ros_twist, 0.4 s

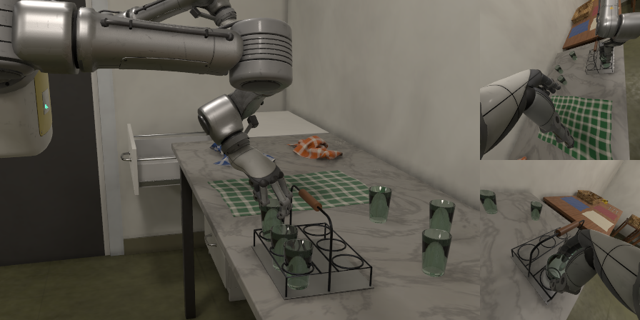R 581 -21 909, 24 9 -97, 37 -93 0, 48, tips 13 18 134, 26 81 136, 7 82 135, -11 47 60. L 620 374 1163, 0 0 -100, -63 78 0, 104, tips 9 10 133, 25 -112 135, 6 -113 135, -11 -113 131. Base. Camera 216 -1063 1319, 26 93 -26, 96 -27 0

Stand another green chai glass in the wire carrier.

right_twist: {linear: {x: -0.001, y: 0.000, z: -0.023}, angular: {x: 0.00, y: 0.00, z: 0.00}}
right_gripper: {position: 0.033}
right_thumb: {thumb_x: 0.000, thumb_y: 0.000, thumb_z: 0.000}
right_index: {index_x: 0.000, index_y: 0.000, index_z: 0.000}
right_middle: {middle_x: 0.000, middle_y: 0.000, middle_z: 0.000}
right_ring: {ring_x: 0.000, ring_y: 0.000, ring_z: 0.000}
left_twist: {linear: {x: 0.000, y: 0.000, z: 0.000}, angular: {x: 0.00, y: 0.00, z: 0.00}}
left_gripper: {position: 0.104}
left_thumb: {thumb_x: 0.000, thumb_y: 0.000, thumb_z: 0.000}
left_index: {index_x: 0.000, index_y: 0.000, index_z: 0.000}
left_middle: {middle_x: 0.000, middle_y: 0.000, middle_z: 0.000}
left_ring: {ring_x: 0.000, ring_y: 0.000, ring_z: 0.000}
cmd_vel: {linear: {x: 0.000, y: 0.000}, angular: {z: 0.000}}
